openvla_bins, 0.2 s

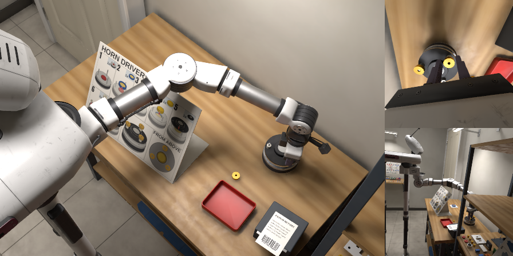R 307 91 1462, 2 51 86, -29 82 -48, 33. Base. Camera 2195, -1 -52 -85

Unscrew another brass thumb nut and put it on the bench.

128 128 128 129 169 198 76 128 128 128
